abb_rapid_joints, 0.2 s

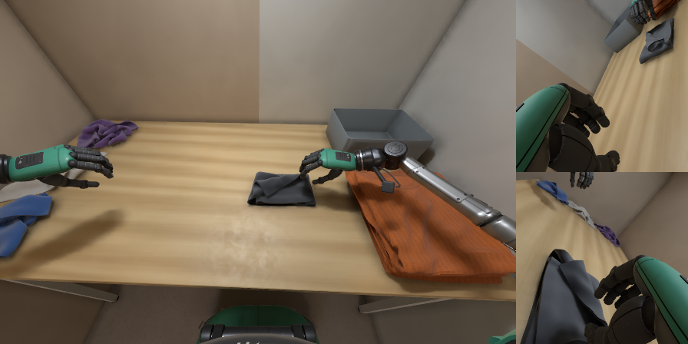R joints 39 56 -39 92 123 -57 -76, 500 -167 78, 12 46 -88, 19 86 48, 32, tips 15 23 124, 21 70 125, 4 71 125, -13 71 122, -28 72 109. L joints 60 102 -72 99 164 -52 -105, 432 413 155, 36 -27 -89, -41 81 -42, 31, tips 15 -24 124, 21 -69 125, 4 -69 125, -13 -70 122, -28 -72 109. Torso joints 246. Base. Head 0 40. Camera 138 0 497, 68 0 -73, 0 -100 0
T_ROB_R: MoveAbsJ [38.6,55.9,-39.5,92.0,122.9,-56.7,-75.7], vmax, fine, tool0;
T_ROB_R: g_MoveTo 32.0;
T_ROB_R: Set_thumb [14.9,23.4,124.4];
T_ROB_R: Set_index [20.8,70.3,125.5];
T_ROB_R: Set_middle [3.9,70.5,125.4];
T_ROB_R: Set_ring [-12.9,70.9,121.5];
T_ROB_R: Set_little [-28.0,72.2,109.3];
T_ROB_L: MoveAbsJ [60.5,102.5,-72.3,98.8,164.5,-51.9,-105.5], vmax, fine, tool0;
T_ROB_L: g_MoveTo 30.6;
T_ROB_L: Set_thumb [15.3,-23.7,124.1];
T_ROB_L: Set_index [20.6,-69.1,124.9];
T_ROB_L: Set_middle [4.0,-69.5,125.0];
T_ROB_L: Set_ring [-12.8,-69.7,121.9];
T_ROB_L: Set_little [-27.9,-72.2,109.0];
Set_torso [245.5];
Set_base [0.0,0.0,0.0];
Set_head [0.0,40.1];

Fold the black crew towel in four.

T_ROB_R: MoveAbsJ [33.5,52.1,-31.1,92.4,116.7,-60.2,-72.8], vmax, fine, tool0;
T_ROB_R: g_MoveTo 32.3;
T_ROB_R: Set_thumb [14.9,23.6,124.6];
T_ROB_R: Set_index [20.8,70.5,125.5];
T_ROB_R: Set_middle [3.9,70.2,125.7];
T_ROB_R: Set_little [-28.0,72.4,109.3];
T_ROB_L: MoveAbsJ [60.5,102.6,-72.2,98.9,164.5,-51.9,-105.4], vmax, fine, tool0;
T_ROB_L: g_MoveTo 30.7;
T_ROB_L: Set_thumb [15.3,-23.8,124.1];
T_ROB_L: Set_index [20.6,-69.2,124.8];
T_ROB_L: Set_middle [4.0,-69.4,125.1];
T_ROB_L: Set_ring [-12.8,-69.6,122.0];
Set_base [0.2,0.0,0.0];
Set_head [0.0,40.0];
